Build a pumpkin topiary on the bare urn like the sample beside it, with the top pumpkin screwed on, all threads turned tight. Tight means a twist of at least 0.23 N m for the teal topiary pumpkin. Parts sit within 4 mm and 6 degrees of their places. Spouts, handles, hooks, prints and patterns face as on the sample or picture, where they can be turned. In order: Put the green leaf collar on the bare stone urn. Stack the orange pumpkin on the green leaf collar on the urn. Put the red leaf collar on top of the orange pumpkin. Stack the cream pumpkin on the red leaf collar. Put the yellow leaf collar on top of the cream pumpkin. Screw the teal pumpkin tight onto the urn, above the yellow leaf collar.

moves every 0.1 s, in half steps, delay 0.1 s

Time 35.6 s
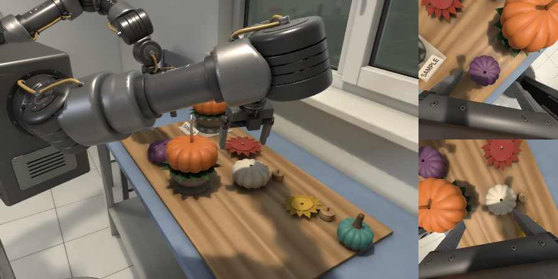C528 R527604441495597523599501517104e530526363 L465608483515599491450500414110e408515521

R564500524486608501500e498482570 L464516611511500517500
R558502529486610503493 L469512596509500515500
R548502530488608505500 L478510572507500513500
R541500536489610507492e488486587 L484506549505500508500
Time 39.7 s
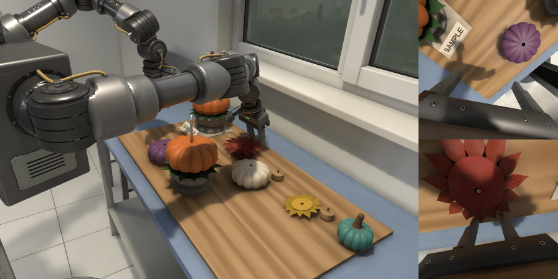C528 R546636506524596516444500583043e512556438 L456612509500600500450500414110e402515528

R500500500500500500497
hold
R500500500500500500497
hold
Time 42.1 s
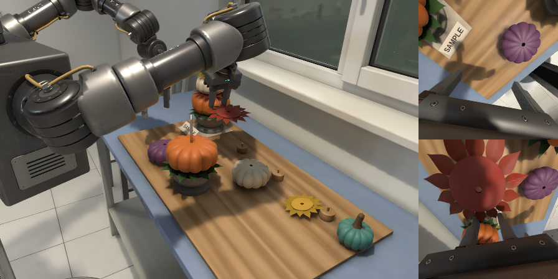C528 R507600501484596524417500444040e518528423 L456612509500600500450500414110e402515528

R431452438498408500500
R440452432500408502500
R450454429498408502500
R460454428498408500500
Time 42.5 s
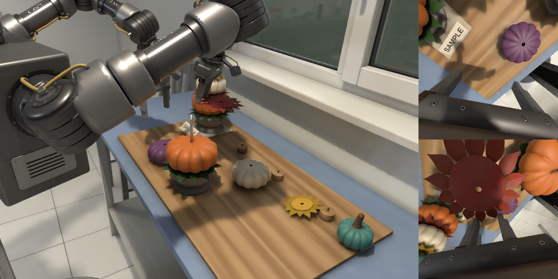C528 R494591488473596509469501405040e516517419 L456612510500600500450500414110e402515528

R466452429500410500500e467434487
R476454430500412500500
R484458434498418500500
R492468451498436500500
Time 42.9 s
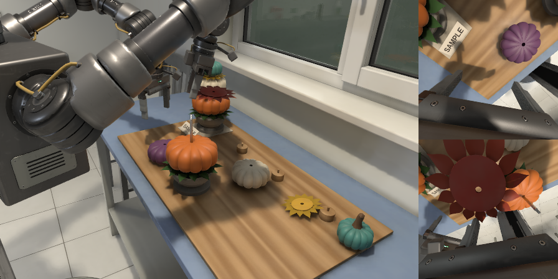C528 R488581473474596492531501405040e510505415 L456612510500600500450500414110e402515528

R497476468498456500500
R499488484500476500500
R501496494500492500500
R500500500
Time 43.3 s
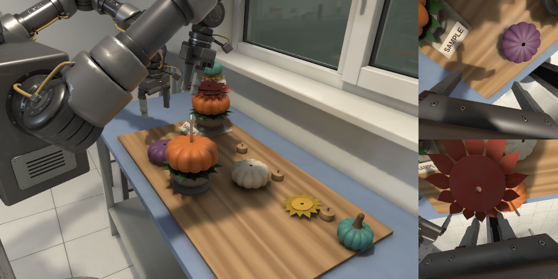C528 R487577467477596485556500417040e505497414 L456612510500600500450500414110e402515528

hold
hold
hold
R493500483500500500496
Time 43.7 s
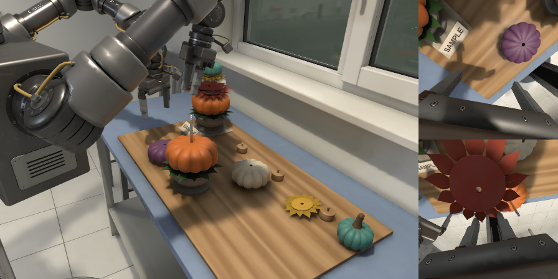C528 R487577468477596484556500417040e505497414 L456612510500600500450500414110e402515528

R487500465498500502509 L500500500
R477502440
R471502421498502504500e532502433
R466502409
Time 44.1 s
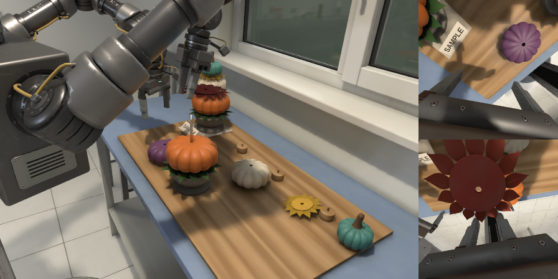C528 R483578459476596484556500417040e508498409 L456612510500600500450500414110e402515528

R464502404498502504500
R466504411498500504500
R471506423496500504500
R480514450
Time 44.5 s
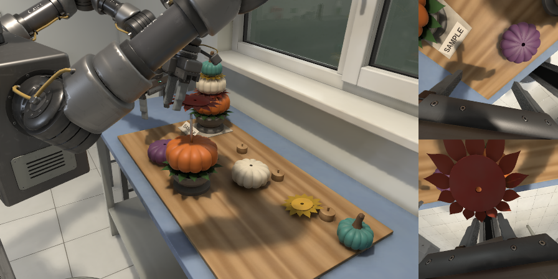C528 R477579440474595483555500417040e515499393 L456612509500600500450500414110e402515528

R490522479498500502500
R496526496
R500524500e506508505
R500520500
